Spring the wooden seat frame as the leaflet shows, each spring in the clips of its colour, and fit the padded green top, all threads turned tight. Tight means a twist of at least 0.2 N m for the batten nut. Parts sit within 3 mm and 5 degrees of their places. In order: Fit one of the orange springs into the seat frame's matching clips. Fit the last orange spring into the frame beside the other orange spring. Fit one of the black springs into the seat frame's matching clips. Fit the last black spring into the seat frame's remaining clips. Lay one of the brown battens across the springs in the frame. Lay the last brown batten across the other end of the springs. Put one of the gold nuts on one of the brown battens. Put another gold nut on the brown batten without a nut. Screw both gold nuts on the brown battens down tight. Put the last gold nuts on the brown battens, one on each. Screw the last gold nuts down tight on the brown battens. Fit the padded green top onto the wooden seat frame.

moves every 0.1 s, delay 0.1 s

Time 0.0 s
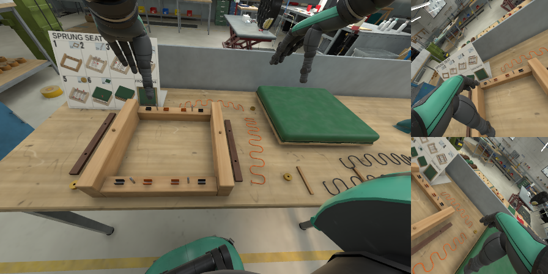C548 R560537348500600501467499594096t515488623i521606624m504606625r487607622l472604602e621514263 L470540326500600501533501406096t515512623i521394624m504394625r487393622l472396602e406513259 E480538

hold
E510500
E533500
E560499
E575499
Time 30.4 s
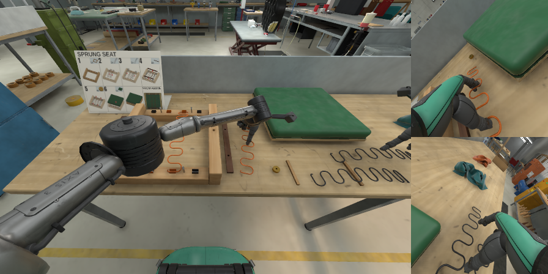C546 R674597325497600500600503498095t515491624i524599626m506603625r490540566l479539559e626546243 L547608354499600497483497401080t515497625i524399626m507406626r490460564l479461557e466553292 E500538

L499491500i499512502m500511499
L499480500m500508500r500500497
L497469499500500499500t501478500i500508502m500505500r500500497l500500498
L490461499499499498500e484480508
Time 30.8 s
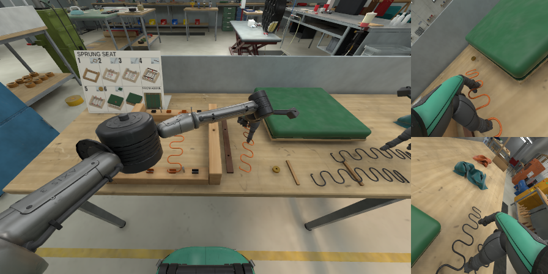C547 R674597325496600500600504498095t515491624i524599626m506603625r490540566l479539559e626546243 L547601353500600497483497401078t515499624i523402627m506410625r490460560l479460554e464550293 E500538

L478456500499498498500r500499497l500500498e472472511
L466457499499498498500e461475510
L456465499498498498500t501480500i499510502l500499499e453485507
L450472499498497497500e449490503
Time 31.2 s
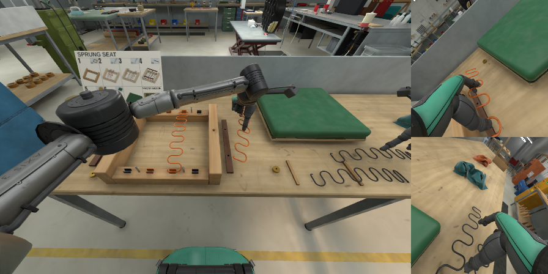C546 R674597325496600500600504498095t515491624i524599626m506603625r490540566l479539559e626546243 L537586353503600497485497401077t515497625i524400626m506410625r490459557l479460552e454542296 E500538

L445479498498497497500t501481500m501506500r499499499l500499499e447500498
L443483498498498497500
L442489498498498497500
L442493498498497497500i498511502r500498499l500499500
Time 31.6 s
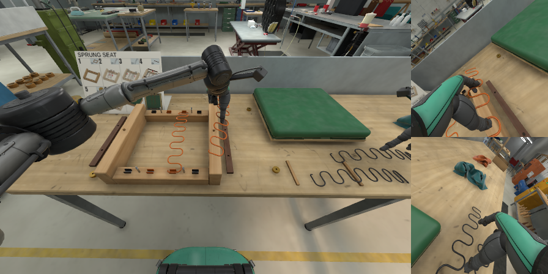C546 R674597325496600500600504498095t515491624i524599626m506603625r490540566l479539559e626546243 L514578353508600495489496401076t514497625i524400626m506410625r490459556l478459551e432541296 E500538

L442497498498497497500
L441499498498497497500
L441502497498497498500e454502475
L442504497498498498500e456500472
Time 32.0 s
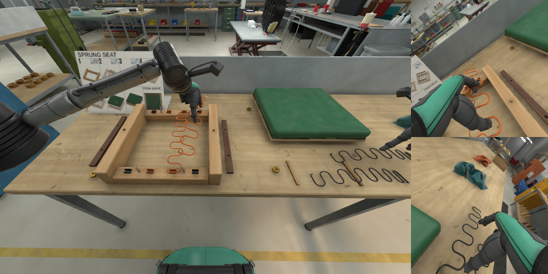C546 R674597325496600500600504498095t515491624i524599626m506603625r490540566l479539559e626546243 L490576352513599493493494400076t514497625i524400626m506411625r490457556l478458551e411544288 E500538

L443508498499498497500e460502470
L445511498499498497500e465503469
L450515498499498498500
L458518498499498499500
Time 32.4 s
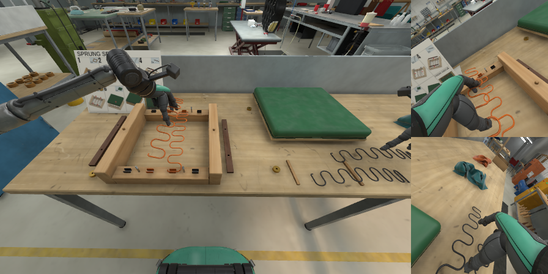C547 R674596325496600500600504498095t515491624i524599626m506603625r490540566l479539559e626546243 L464581351517598492496493400076t514497625i524400626m506411625r490457556l478458551e391544272 E500538

L471521498499498499500
L483518499
L493510500
hold
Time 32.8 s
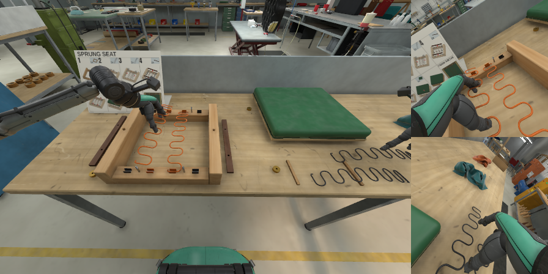C547 R674596325497600500600503498095t515491624i524599626m506603625r490540566l479539559e626546243 L456588350519598492498492400076t514497625i524400626m506411625r490457556l478458551e387546267 E500538

hold
hold
hold
R502505507500499500500 L501503500501499497500
R505511513 L502507500501497494500
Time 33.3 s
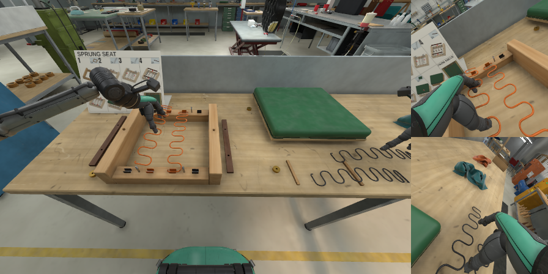C547 R674597325497600500600503498095t515491624i524599626m506603625r490540566l479539559e626546243 L456588350519598492498492400076t514497625i524400626m506411625r490457556l478458551e387546267 E500538

R504519512500499500500e494508515 L502512500502496493500t503482500m500505500
R502523506500499499500 L501513500502497494500
R501519502500499499500 L500513499501498496500
R501514500 L500512499
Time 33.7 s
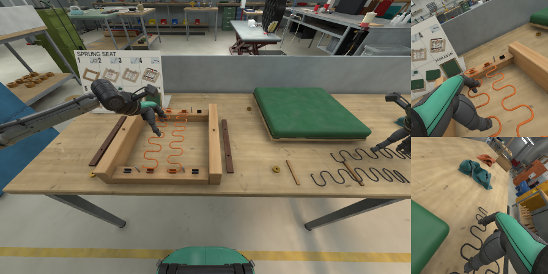C547 R676606329497600500600503500095t515491624i524599626m506603625r490540566l479539559e624550248 L457594350528596496502495400076t516497625i523400626m506411625r490457556l478458551e385549263 E500538

R500511500 L500511500
R500510499 L500510500
R500506500 L500505500
Lt500482500
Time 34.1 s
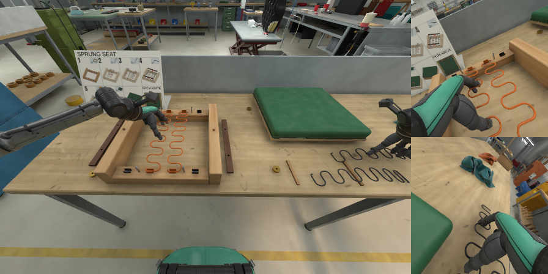C547 R676610329497600500600503501095t515491624i524599626m506602625r490540566l479539559e623551249 L457598351529596496502495400076t516497625i523400626m506411625r490457556l478458551e386550263 E500538

Ri500504499
Ri500504498
Rm500502500
Ri500502499
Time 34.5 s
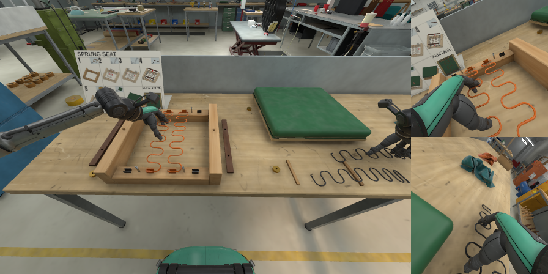C547 R676610330497600500600503501096t515491624i524601626m506602625r490540566l479539559e623551249 L457598351529596496502495400076t515497625i523400626m506411625r490457556l478458551e386550263 E500538

L499500500500501500500
L498499500500502500500
Rm500502500 L498498500
Ri500504498
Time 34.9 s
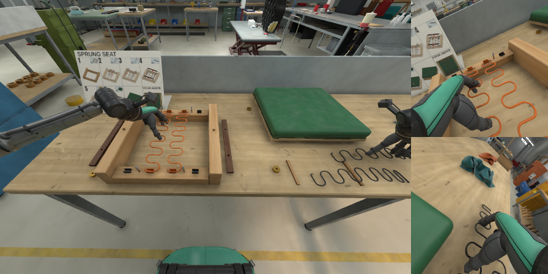C547 R676610330497600500600503501095t515491624i524600626m506602625r490540566l479539559e623551249 L456598351529596495501495400076t515496625i523400626m506411625r490457556l478458551e385550263 E500538

Ri500505498m500503500
hold
Ri500505498
Ri500505498
Rt500504501m500498500 Lt500487500i499507501m501503500
Rt500510500i500503499m500492500 L500500500t500496500i500502500m500501500
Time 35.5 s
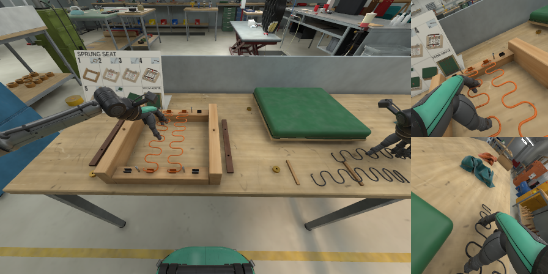C547 R676610330497600500600503501096t515492624i523602626m506603626r490540566l479539559e623551249 L456597351529596495501495400076t515497625i523400626m506411625r490457556l478458551e385550263 E500538

Rt500512500m500489500 Lt500501500i500499500m500499500
Rt500503500m500489500 Lt500501500m500499500
Ri500501500m500501500 Lt500502500i500498500m500498500
Rt500507501i500495501m500499500r500500499l500500499 Lt500502500m500498500
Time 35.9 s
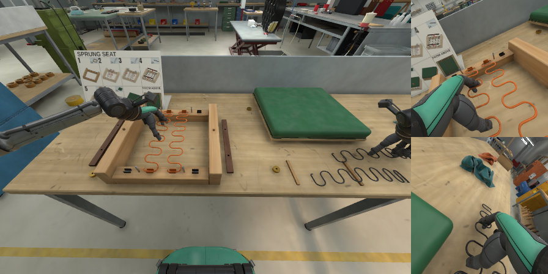C547 R676610329497600500600503501084t515498624i523603625m506592626r490540566l479539559e623551249 L456598351529596495501495400080t514499625i524398625m506409625r490457556l478458551e385550263 E500538

Rt500518501i500492502m500496500r500500497l500500497 Lt500507500i500498499m500491500r500501502l500501501
Rt500524500i500489502m500490499l501500497 Lt501509500i500497499m500488500r500502504l501502503
Rt500520500i500490502r500500497 Li500496499m500491500r500503505l501502506
Rt501520499i499487502m500489499r500500497l501501498 Li500495498r500501506l500501504
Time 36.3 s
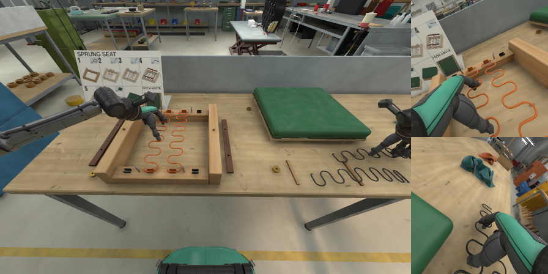C547 R676610329497600500600503501077t515504625i524600626m506592625r490540563l479539556e623551249 L456598351529596495501495400096t515508624i523396625m506398626r490459559l478460554e385550263 E500538

R500498499i499487502l500500498 L500499499i500498500
R500492499m500491500r500500497l500500498 L499495499t500501500r500499503l500500502
R499484500m500493500r500501497l500500498 L497491500r500500502
R493474501500498500500 L497490500t500502499i500501500r500500502
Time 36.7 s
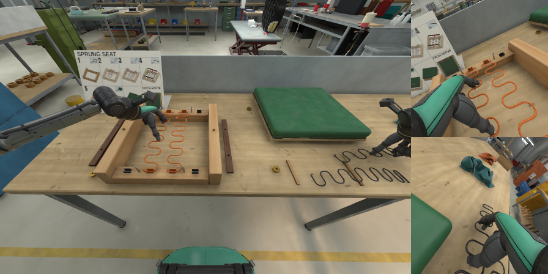C547 R676608329497600500600503500075t515504625i523599626m506589625r490540560l479540554e623551248 L456596351529596495501495400096t515508624i523394624m506397626r490459564l478460557e385550263 E500538

R484469501501495500500m500494500r500501497l500501498 L497491500i500501500l501500501
R471469503501492501500 L497490500t500501500i500501501r500501501
R459472504501490501500 L496487500l500500501
R452476505501490501500r500501499l500501499 L493484501500498501500l500501501
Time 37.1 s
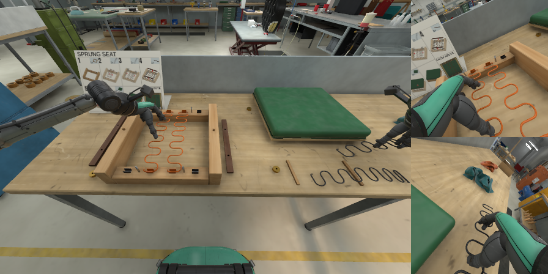C547 R667596331497600501600503509075t515504625i523599626m506589625r490541557l478541552e625546244 L454592351529596495501495400096t515510624i523398625m506397626r490460566l479460558e384548263 E500538

R449481505501489501500 L489482501500495501500
R447484506501488502500 L484484501500490502500e495490495
R447485506501488502500r500501499 L479488500500487503500
R447486507501487502500 L477492500500485503500
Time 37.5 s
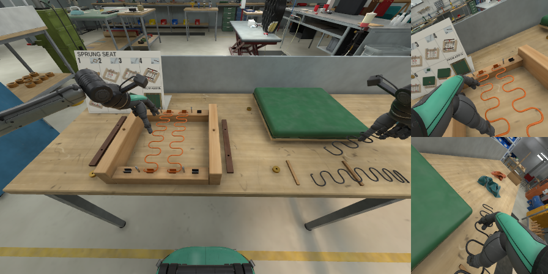C546 R645588333496600502597504525075t515504625i523599626m506589625r490542557l478542551e627543240 L449586351527596498511495401096t515509624i523397625m506397626r490460566l478461559e383546261 E500538

R446488507501487501500 L476495500500485503500
R446489507501487502500 L477495500500485503500
R446490506501486502500 L479496500500485503500
R447491506501486502500 L479497501499484503500
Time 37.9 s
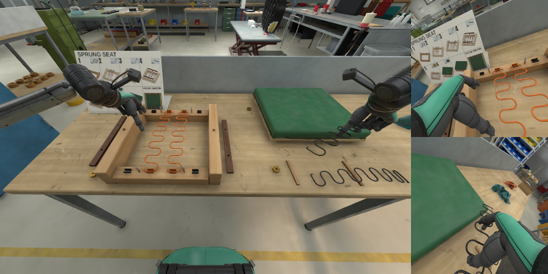C546 R623583336494600503590504543075t515504625i523599626m506589625r490542556l478542551e627543241 L439584352523597504533496406096t515509624i523397625m506397626r490460566l478461559e382544259 E500538

R446492506501486502500e496506513 L479497501499484503500
R447492506501486502500 L480498501499485503500
R447493506501486502500 L480499500499485503500
R446494507501486502500 L480499500499485503500
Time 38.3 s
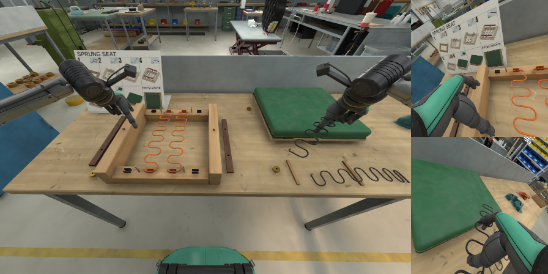C547 R597580338491600503578505563075t515504625i523599626m506589625r490542556l478542551e624547248 L429582352517598508556497417096t515509624i523397625m506397626r490460566l478461559e382543259 E500538

R446494506501485502500 L481499500498485503500
R446494506501485502500 L481499501498485503500
R446495506501486502500 L481499501498485503500
R446496507501486502500 L481500501498485503500e503498505
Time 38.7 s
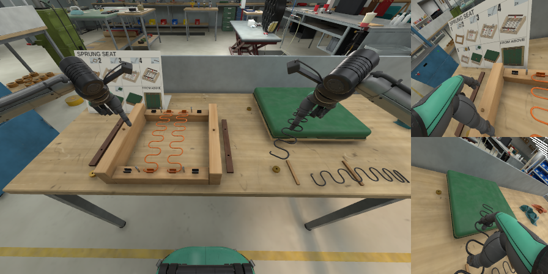C547 R574577341488599502563506578075t515504625i523599626m506589625r490542556l478542551e618553259 L420582352512599508573497432096t515509624i523397625m506397626r490460566l478461559e383543261 E500538

R447497507501486502500 L481501501498485503500e504496507
R447497506501486503500t502520500r499501500 L481501500498485502500
R446498506500486503500 L480502500498485502500
R446499507500486502500e475505526 L479501501498485502500
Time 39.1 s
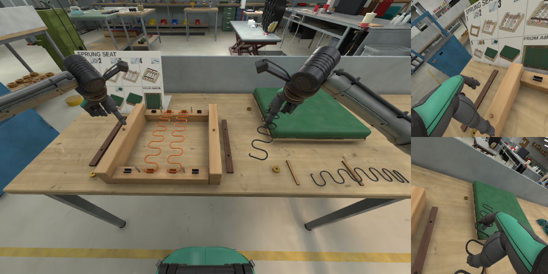C547 R554577344485599500547507588075t515504625i523599626m506589625r490543556l478542551e611557267 L413583353508599507585497447096t515509624i523397625m506397626r490460566l478461559e384542263 E500538

R446500507501486502500e474503525 L479502501497484502500
R446500506501487502500e472504523 L480504501497484502500
R446502506500488502500e470505522 L479505501498485502500
R447503506500488502500 L478506501498485502500
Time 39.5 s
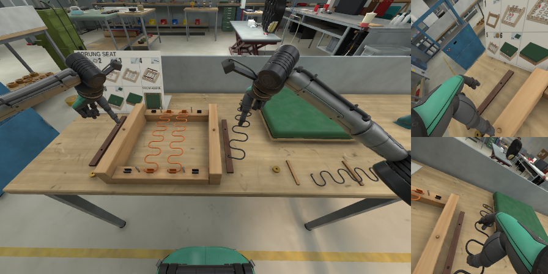C546 R528577347483599497527508596075t516504625i523599626m506589625r489543556l478542551e596559280 L403585353503600505596498471096t515509624i523397625m506397626r490460566l478461559e386543266 E500538

R447505506500488502500 L478509500497485502500
R447507506500488502500 L479512501497485501500
R448510506501489502500 L482516501497486501500
R452513506501491502500 L488521501498489501500
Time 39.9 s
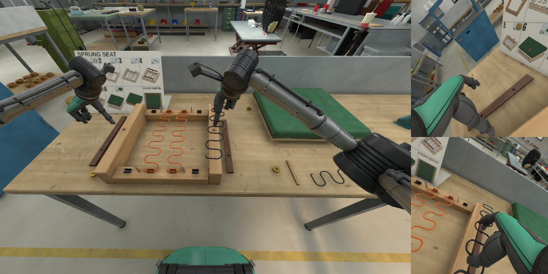C546 R508580349482598493512509599075t516504625i523599626m506589625r489543556l478542551e585561286 L395589353501600501599499490096t515509624i523397625m506397626r490460566l478461559e388544269 E500538

R460517505500492502500 L494524500499493501500
R473519503500494501500e485504503 L498523499
R485519501500496501500 L500518499500499500500
R494510500501498501500 L501510499
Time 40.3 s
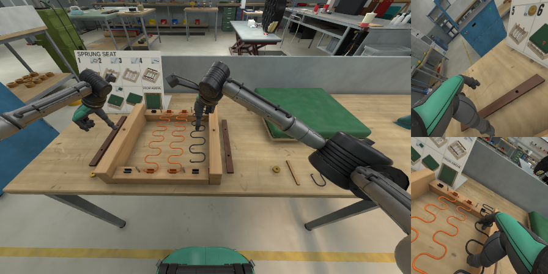C547 R493587351482598491501509600075t516504625i523599626m506589625r489543556l478542551e574562290 L393598353501600500600499499096t515509624i523397625m506397626r490460566l478461559e391548271 E500538

R499504500
hold
hold
R501499500
hold
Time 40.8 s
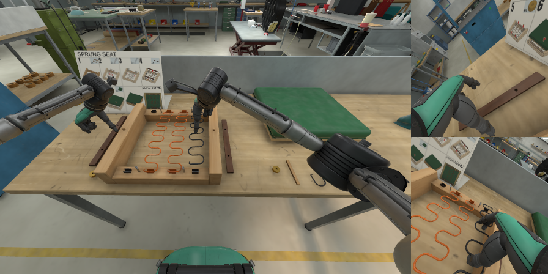C546 R492589351481598492500508600075t516504625i523599626m506589625r489543556l478542551e573564289 L393600353501600500600499499096t515509624i523397625m506397626r490460566l478461559e391549271 E500538

hold
R501498499
L500500500
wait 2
R500501500
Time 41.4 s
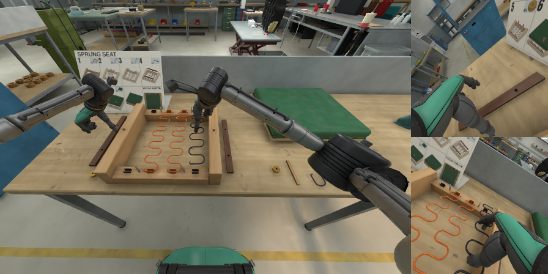C546 R492589351481598492500508600075t516504625i523599626m506589625r489543556l478542551e574563289 L393600353501600500600499499096t515509624i523397625m506397626r490460566l478461559e391549271 E500538

R499509499502501501500
R499517497503502501500
R499518497
R500515498501500501500
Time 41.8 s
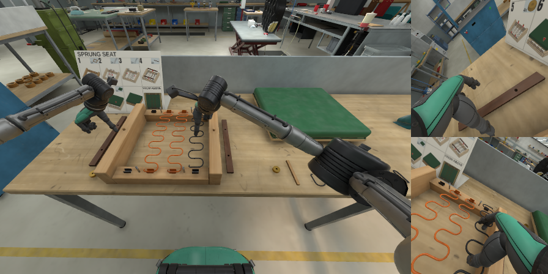C547 R492594350480598495501506600075t516504625i523599626m506589625r489543556l478542551e574566288 L393600353501600500600499499096t515509624i523397625m506397626r490460566l478461559e391549271 E500538

R500513500
R500511500
R500506500
hold
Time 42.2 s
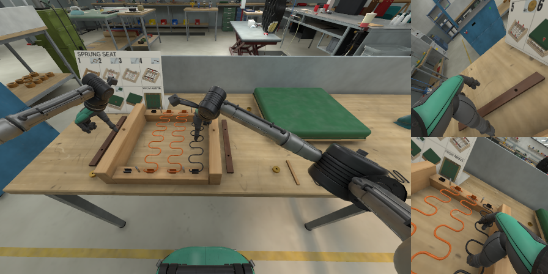C547 R492599350479598495501505600075t516504625i523599626m506589625r489543556l478542551e575568286 L393600353501600500600499499096t515509624i523397625m506397626r490460566l478461559e391549271 E500538

hold
Rt501510500i499494501m500497500 Lt500493501i501507501m500505500
Rt500499500i500499500m500499500 Lt500488501i501513501m500510500
Ri500501500m500501500 Lt500488500i500512500m500511500
Rt500499500i500501500m500502500 Lt500490499i500509499m500511499
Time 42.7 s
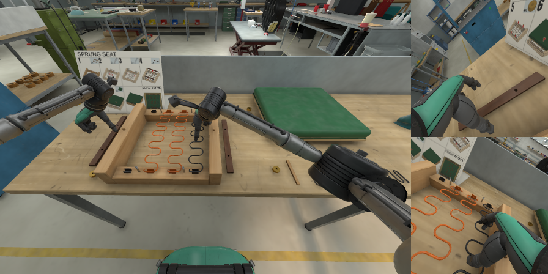C546 R492599350479598496501505600076t516503625i523600625m506589625r489543556l478542551e575569286 L393600353501600500600499499085t515503625i524404626m506402626r490460566l478461559e391549271 E500538

Rt500499500i500502500m500503500 Lt500491500i500510500m500511500
Rt500498500m500503500 Lt500488500i500512500m500512500
R500500500t500490500i500503499m500513500r500498503l501498502 Lt500497500i500501500m500501500
Rt500490499i500503499m500511500r501497504l501498503 Lt500490499i500503499m500502499r500499499l501500499
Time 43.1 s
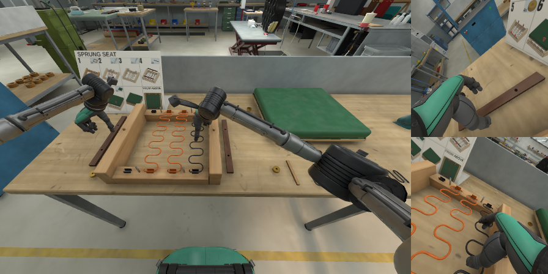C546 R492599350479598495501505600082t515501625i524603625m506592625r489543556l478542551e575569286 L393600354501600500600499499058t515490625i524418626m506416625r490460566l478461559e391549271 E500538

Ri500503499r500498506l501498505 Lt500499500i500503500m500504500r500499500l501500500
Rr500500504l500499504 Lt500497500m500505500
Rr500500503 Lm500504500r500500501l500500501
Rr500500502l500500502 Lt500493500i500503500r500501500l500499500
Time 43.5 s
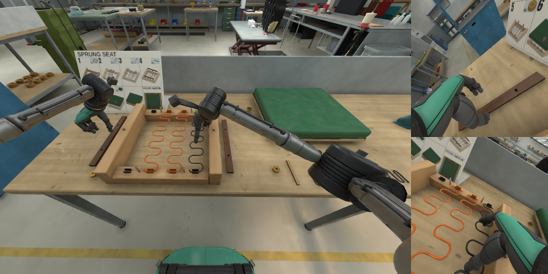C546 R492599350479598495501505600096t516491624i524606624m506603625r490540562l479539556e575569286 L393600353501600500600499499049t515485624i524422625m506421625r490459566l479461559e391549271 E500538

R501497500i500498501r500500502 Lt500499500i500501500l500500501
R502492500i500497501r500500502l501500502 Li500499500
R502489500i500497501r500500502 Li500499500
R502489500
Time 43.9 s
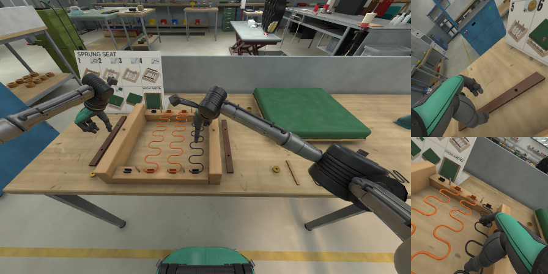C547 R492598350479598495501505600096t515492624i524605625m506603625r490541564l478539558e575568286 L393600353501600500600499499045t515482624i524424626m506422625r490460566l479461560e391549271 E500538

R503487500r500500501l500500501 Ll500500499
R506481500500501499500
R516480497500504499500e511491501
R531485491500507499500e524493494
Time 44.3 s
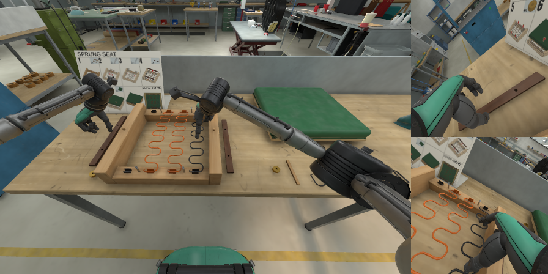C547 R494591350480598496502505600096t515491624i524603625m506603625r490540566l478539560e577565287 L393600353501600500600499499046t515483624i524423626m506422625r490460566l479461559e391549271 E500538

R544491486500510499500
R551495483500512498500
R553497482499514498500
R553499483499514498500
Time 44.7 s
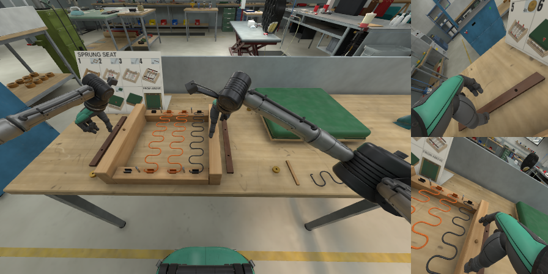C546 R510588346481598499515504599096t515491624i524603625m506603625r490540566l478539560e588565283 L393600354501600500600499499046t515483624i524423626m506422625r490460566l479461559e391549271 E500538

R553499483499515498500e534495478
R553500483498516497500e532492477
R553500483498516497500
R553500483499517497500
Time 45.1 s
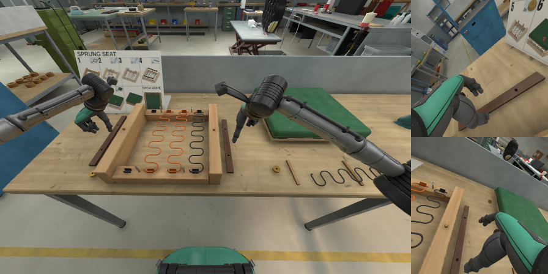C546 R536587338484599502539504592096t515491624i524603625m506603625r490540566l478539560e606562270 L393600354501600500600499499046t515483624i524423626m506422625r490460566l479461559e391548271 E500538

R553502482498517498500
R553501483498517498500
R553501484498518497500
R553501484498518497500e523481471
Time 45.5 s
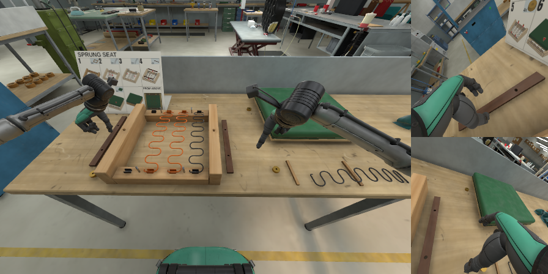C546 R555588332487599504558505581096t515491624i524603625m506603625r490540566l478539560e615559261 L393601354501600500600499499046t515483624i524423626m506422625r490460566l479461559e391549271 E500538

R553502483498518498500e521476470
R553502483498518498500
R552502484498517498500
R552502484497517498500
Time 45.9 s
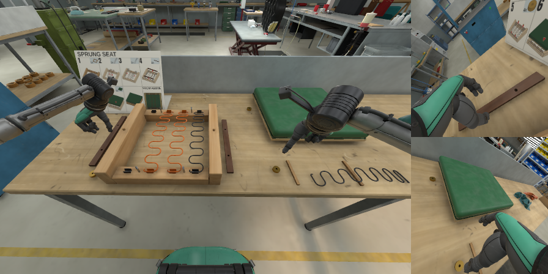C546 R581588324491600505580504560096t515491624i524603625m506603625r490540566l478539560e625547244 L393600354501600500600499499046t515483624i524423626m506422625r490460566l479461559e391549271 E500538

R553503484497517498500
R553503484498517498500
R553504483498516499500
R552504483498516499500
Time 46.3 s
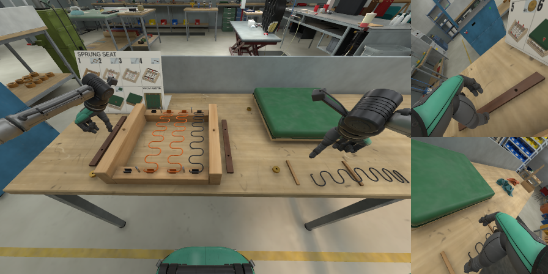C546 R603590317495600503592504539096t515491624i524603625m506603625r490540566l478539560e629535232 L393600354501600500600499499046t515483624i524423626m506422625r490460566l479461559e391549271 E500538

R552504484498516499500
R552505484498515499500
R551506484498513499500
R548507485498511499500
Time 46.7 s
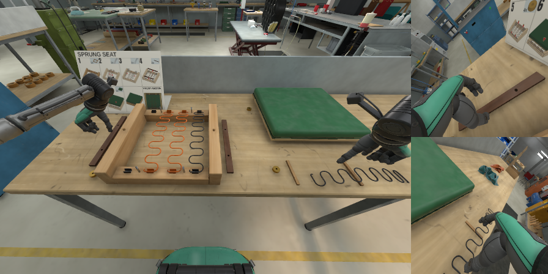C546 R626592310496600501598504517096t515491624i524603625m506603625r490540566l478539560e629526224 L393600354501600500600499499046t515483624i524423626m506422625r490460566l479461559e391549271 E500538

R540508487498510499500
R530509490499508499500
R518507494499505499500
R508504498
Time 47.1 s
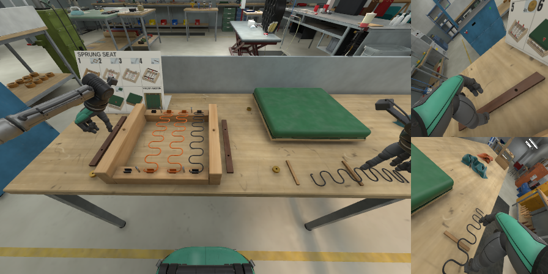C546 R640595306496600500600504505096t515491624i524603625m506603625r490540566l478539560e628523222 L393600354501600500600499499046t515483624i524423626m506422625r490460566l479461559e391549271 E500538

hold
hold
hold
hold
hold
